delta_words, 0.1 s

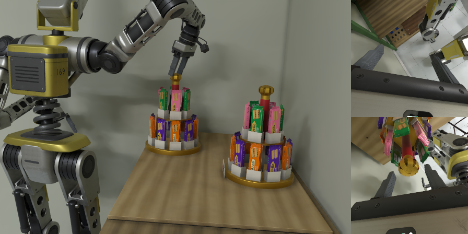R 7 126 1457, -31 94 15, -43 0 -90, 66. L -472 434 1566, 57 78 -25, -71 32 -62, 110. Base. Camera 1292, 1 20 98, 100 -4 0

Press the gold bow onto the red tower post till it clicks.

R left 13 up 40 near 6 tipaway 0 L right 0
